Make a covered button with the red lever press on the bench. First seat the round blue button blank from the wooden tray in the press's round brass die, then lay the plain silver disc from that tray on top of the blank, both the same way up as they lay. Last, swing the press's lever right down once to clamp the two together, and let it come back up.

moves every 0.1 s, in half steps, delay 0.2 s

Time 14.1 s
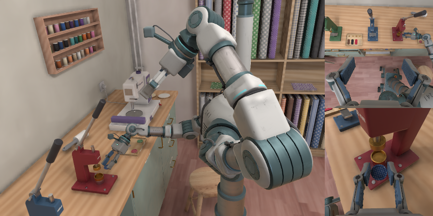C524 R415695514441554440428500570036e526676555 L488558411435573521529498596096e545567342

hold
hold
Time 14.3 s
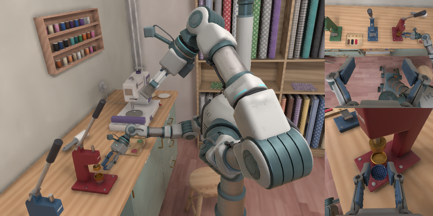C524 R414695514441554440428500570036e526676554 L488558412435573521529499596096e545567342

hold
hold
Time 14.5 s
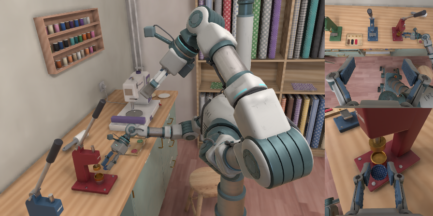C524 R414695514441554440428500570036e526676554 L488558412435573521529499596096e545567342

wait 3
R495498494
R485500483
R474500471
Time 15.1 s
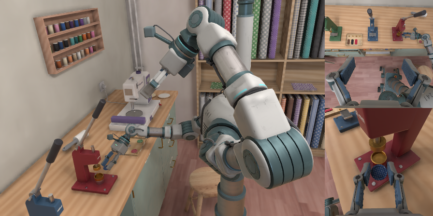C524 R414696513441554440428500570036e525676553 L488558412435573521529499596096e545567341

R468500465
R472500467
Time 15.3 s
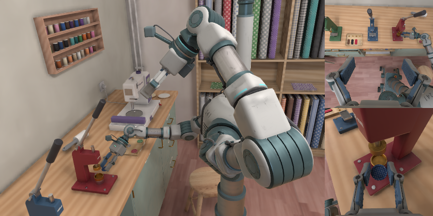C524 R411696510442554439428500570036e522674551 L488558412435573521529499596096e545567341

R480504474
R489506488
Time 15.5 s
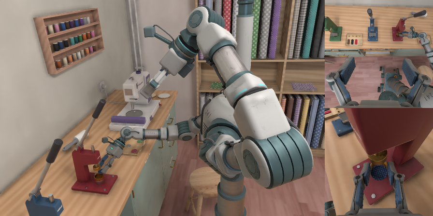C524 R407696506442554439428500570036e519673548 L488558411435573521529499596096e545567341

R497508495
R502508499
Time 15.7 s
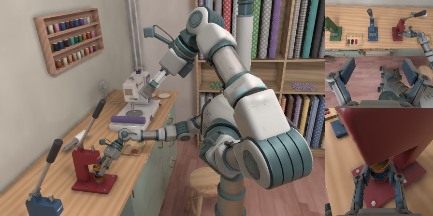C524 R406697505441554440428500570036e518672546 L488558411435573521529498596096e545567341

R503508501
hold
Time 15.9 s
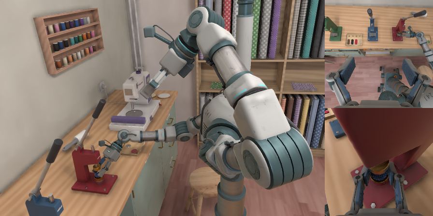C524 R405699504441554440428500570036e517672545 L488558412435573521529499596096e545567342

hold
R503498501502500499510
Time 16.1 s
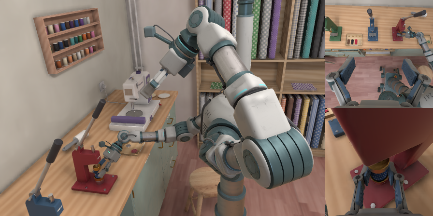C524 R405699505441554440428500570036e518672545 L488558412435573521529499596096e545567342

R503498501502500499507
hold
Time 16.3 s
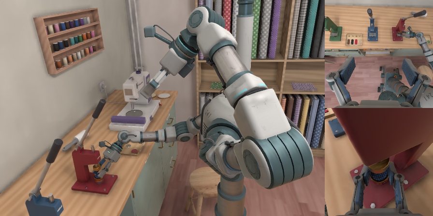C524 R405699504441554440428500570038e517672545 L488558412435573521529499596096e545567342

hold
hold
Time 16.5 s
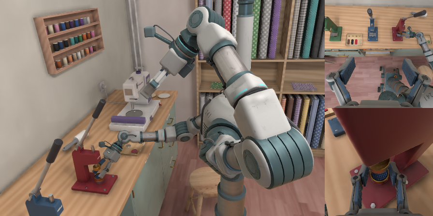C524 R405699504441555440428499570043e517672545 L488558411435573521529499596096e545567342

hold
R508486507
R519476519
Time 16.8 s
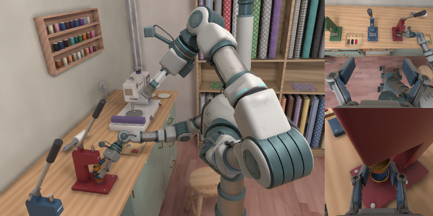C524 R405699504441555440428500570043e517672545 L488558412435573521529499596096e545567342

R542472541
R561476565498502501496e554526551
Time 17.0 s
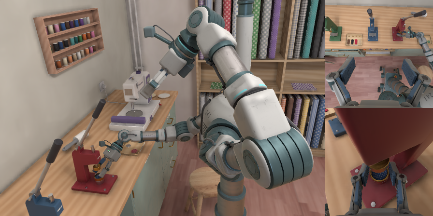C524 R407697506441555440429499570043e519672547 L488558411435573521529498596096e545567342

R565482586498510501500e567528555
R560488595500518500500e571524554
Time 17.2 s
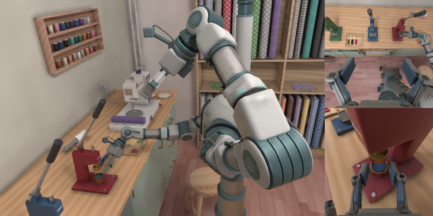C524 R413695513441555441429499571043e525675553 L488558411435573521529498596096e545567342

R551494602500526500500e570520547
R543500609500534500500e569518541
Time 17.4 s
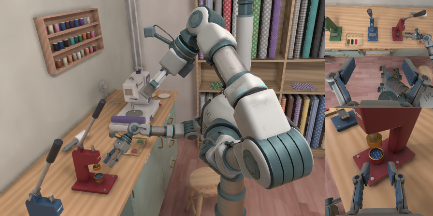C524 R420694523437555445434499575039e533678559 L488557412435573521529499596096e545567342

R539500610500538500500e568516535
R541500609500538500500e565514529
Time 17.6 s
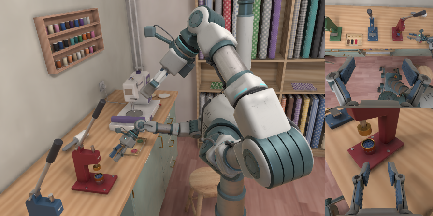C524 R424694534431554453444499583039e541680564 L488558412435573521529499596096e545567342

R540502608500538500500
R541502609500540500500
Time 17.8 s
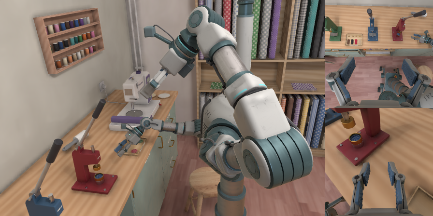C524 R428694546425554463456500590039e548682567 L488558412435573521529499596096e545567342

R541500609500538500500
R541502609500538500500
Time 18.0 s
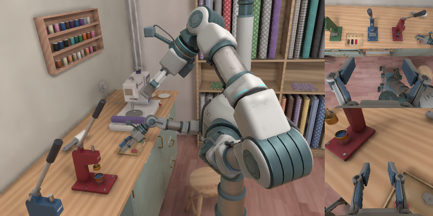C524 R432695557420554475470500595039e554683570 L488558412435573521529498596096e545568341

R538504609500538500500
R535510601500536500500
